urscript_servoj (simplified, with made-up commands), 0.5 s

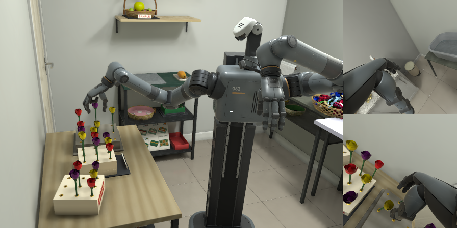R joints -46 27 81 119 48 -88 20, 21 -724 231, 1 -1 -100, 27 -96 1, 57, tips 17 10 124, 27 84 125, 6 83 125, -13 40 66. L joints 103 42 -57 87 -107 98 -115, 526 -53 431, 0 0 -100, -100 0 0, 96, tips 17 13 122, 29 -106 123, 6 -107 125, -18 -107 121. Torso joints 674. Base. Camera 1461 -362 828, -92 1 -39, -1 100 4
right: servoj([-0.8018, 0.4700, 1.4139, 2.0712, 0.8351, -1.5393, 0.3559])
right: rq_move(103)
right: set_thumb([0.017, 0.010, 0.124])
right: set_index([0.027, 0.084, 0.125])
right: set_middle([0.006, 0.083, 0.125])
right: set_ring([-0.013, 0.040, 0.066])
left: servoj([1.8038, 0.7249, -1.0030, 1.5238, -1.8601, 1.7088, -2.0120])
left: rq_move(0)
left: set_thumb([0.017, 0.013, 0.122])
left: set_index([0.029, -0.106, 0.123])
left: set_middle([0.006, -0.107, 0.125])
left: set_ring([-0.018, -0.107, 0.121])
set_torso([0.674])
set_base([0.000, 0.000, 0.0000])

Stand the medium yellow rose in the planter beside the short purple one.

right: servoj([-0.7624, 0.3675, 1.3083, 2.0521, 0.7378, -1.4180, 0.3201])
right: rq_move(143)
right: set_thumb([0.017, 0.017, 0.124])
right: set_index([0.027, 0.075, 0.125])
right: set_middle([0.006, 0.075, 0.125])
set_base([0.000, 0.000, 0.0002])
